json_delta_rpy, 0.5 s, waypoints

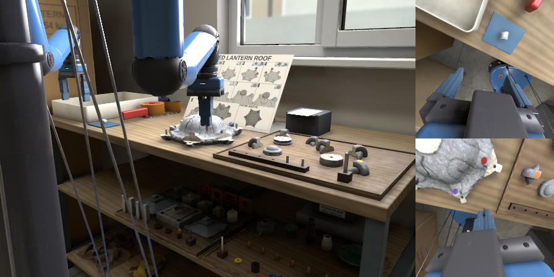R 366 -162 93, 0 -1 -100, 17 -99 1, 5. L 438 414 121, 0 0 -100, 0 -100 0, 94. Base. Camera -498 -594 296, 87 43 -25, 44 -90 -1

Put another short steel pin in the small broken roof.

{"right": {"position": {"x": 16.4, "y": 64.7, "z": -7.9}, "rotation": {"roll": 0.5, "pitch": 0.0, "yaw": -0.1}, "grip": 0.00}, "left": {"position": {"x": 0.1, "y": 0.2, "z": -0.2}}, "base": {"forward": 0.1, "left": 0.2, "turn_left": 0.0}}
